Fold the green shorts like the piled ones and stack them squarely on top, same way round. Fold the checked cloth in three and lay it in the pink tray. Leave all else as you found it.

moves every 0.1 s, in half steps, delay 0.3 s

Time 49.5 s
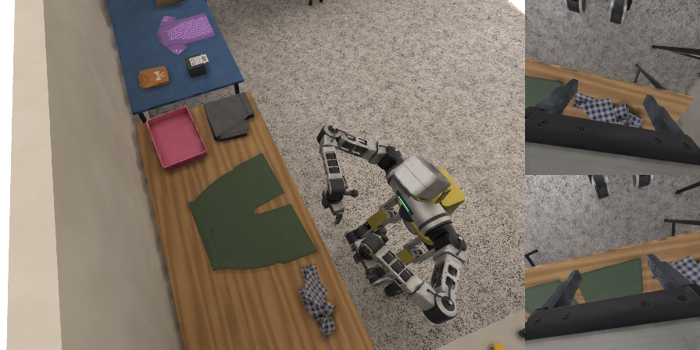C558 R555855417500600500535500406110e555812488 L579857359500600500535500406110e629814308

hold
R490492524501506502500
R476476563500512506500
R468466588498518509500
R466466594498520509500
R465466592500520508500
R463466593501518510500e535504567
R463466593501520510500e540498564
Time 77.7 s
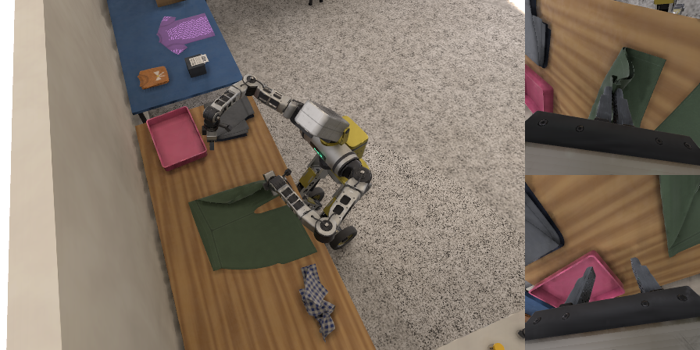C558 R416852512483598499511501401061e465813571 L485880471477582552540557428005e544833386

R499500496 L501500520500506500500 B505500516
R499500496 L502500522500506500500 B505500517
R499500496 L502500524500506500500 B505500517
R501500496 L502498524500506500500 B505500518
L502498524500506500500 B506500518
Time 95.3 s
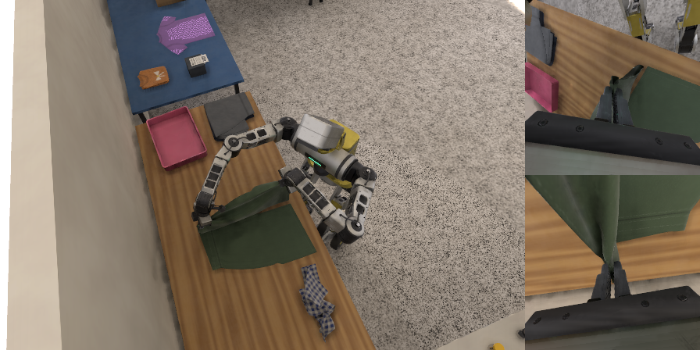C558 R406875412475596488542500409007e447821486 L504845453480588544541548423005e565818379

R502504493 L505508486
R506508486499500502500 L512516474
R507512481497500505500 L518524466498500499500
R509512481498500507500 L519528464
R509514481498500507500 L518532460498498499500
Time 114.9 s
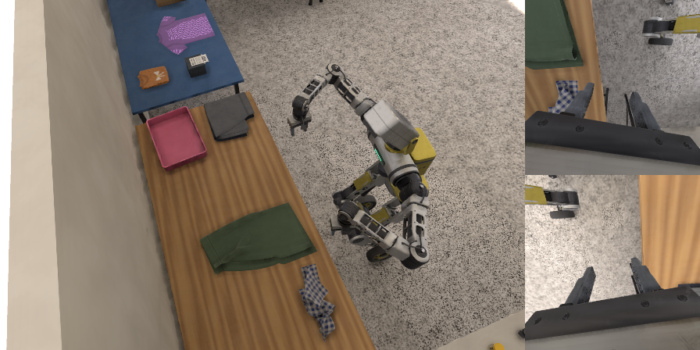C558 R526862531500600500409500458060e570817591 L567862393500600500600500508061e622826356

B491500544
R501500502 B493500535
B495500525
R499500502 L498500501 B498500514
L496500501
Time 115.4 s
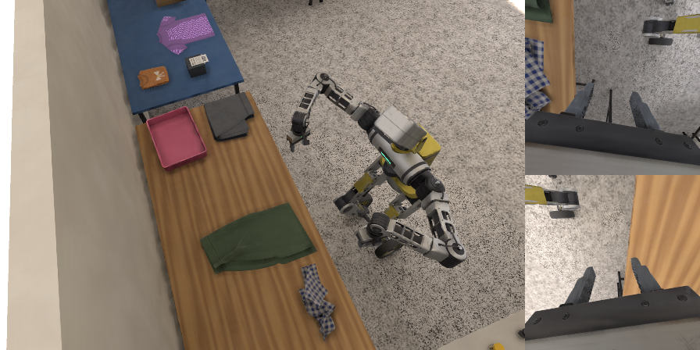C558 R524862509500600500419500441060e555817575 L593862382500600500596500528061e656826357

hold
hold
hold
R495508481498502499497 L479508506502498501497
R489516461495504497500 L456516512504498501500
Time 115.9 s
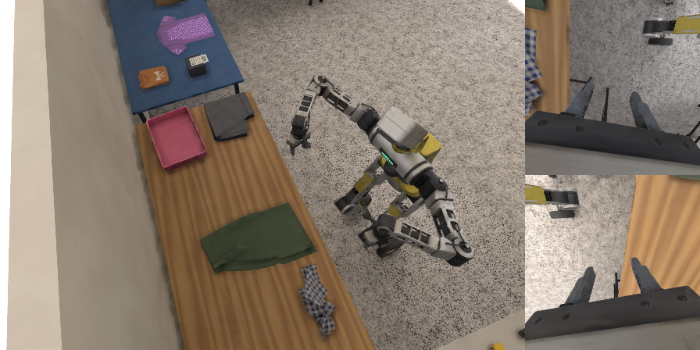C558 R524862505500600500422500438060e552817571 L596862381500600500595500531061e663825358

R484522448495504497500 L440522516505498503500
R482522443495506497500 L436524517507496502500
R483524436495506495500 L431524521507496504500
R482528432493506496500 L423528523507496504500
R479530429491508496500 L419530522507496504500
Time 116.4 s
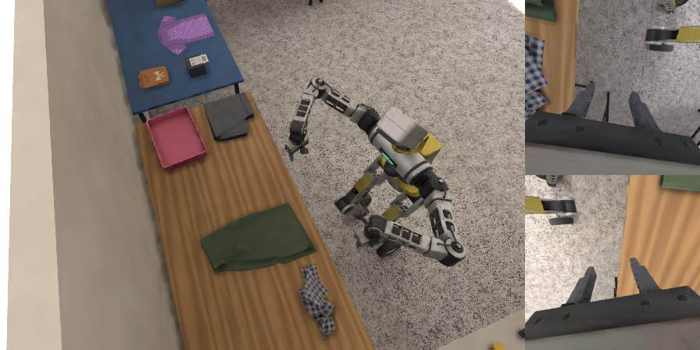C558 R522866497502600497420500440057e549816567 L587865383499600503594500533058e656826359

R478528425491508496500 L415530523507496504500
R477530423493508496500 L413530524510494506500
R477530423493508496500e482506434 L411530524510494506500
R479530423491508496500 L411530524508496506500
R479530423491508496500 L414530526507496504500
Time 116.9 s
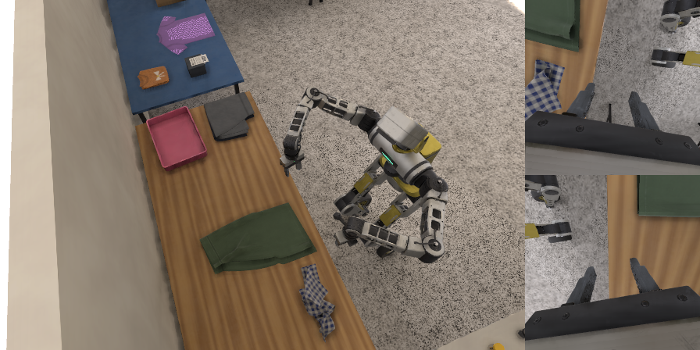C558 R516873478506599490416500446057e542817552 L566873389496599510593500537058e638828362

R478530427491506496500 L418528525507496504500
R479526431493506496500 L421528522507496504500
R480524435493506496500 L427526520507496504500
R482522441493506498500 L432524518507496504500
R484520448493506498500 L440520516505496505500
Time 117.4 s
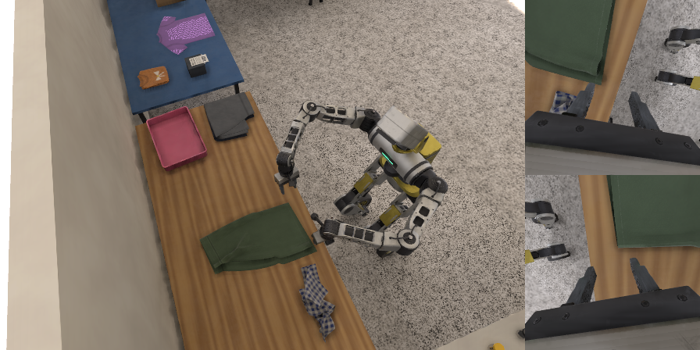C558 R510881458509598482413500451057e538821533 L543881396492598518591500541058e620832372

R488516456493504498500 L450516514505496505500
R493512473 L469508507
hold
L498500501
R500498500500502500500 L500500500
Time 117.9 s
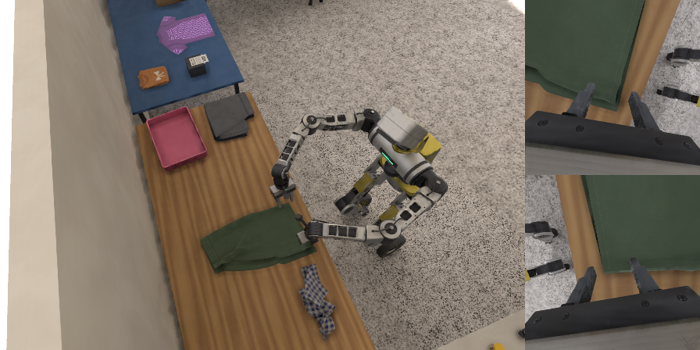C558 R506887444512597477410500455057e537827519 L527887400489597524590499544058e606836384

R500500500
hold
R500502500 L500502500
R498516501 L498516499
R496534501 L495534497
R496548501 L493546496
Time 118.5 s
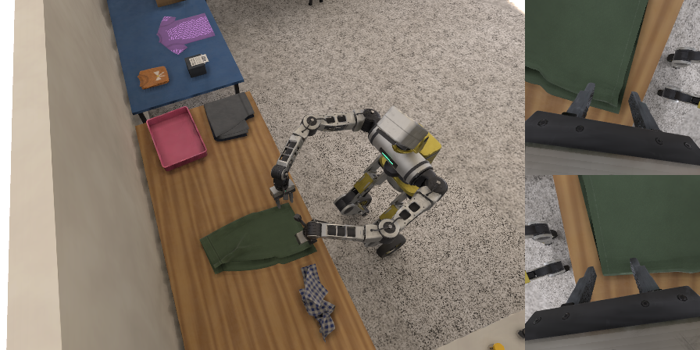C558 R506887443512596476410500456057e537828517 L527887400489597523590500544058e605837385

R496552499501500502500 L493550496
R496548501 L493548496
R496540501 L493540498498500501500
R498524501 L498524499
hold
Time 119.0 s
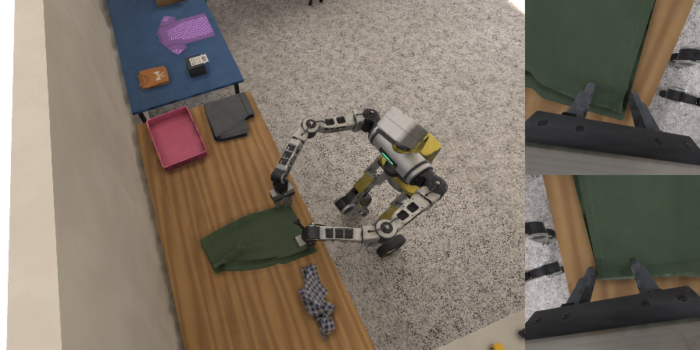C558 R505896443511597477410500456057e537832517 L525896400489597524590500544058e604841387

hold
hold
hold
R500502500 L498502501
R499506498 L498506501
R499508498 L499508502
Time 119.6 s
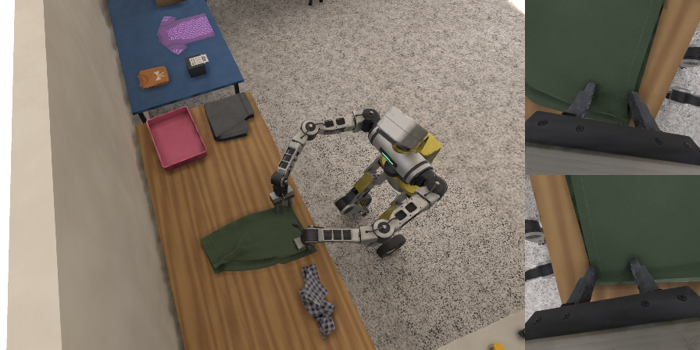C558 R505902443511597477410500456057e537835516 L525901399488597523590500544058e603844388

R501508498 L501508502
R501510498 L501508502
R501512498 L499508502
L499510502
hold
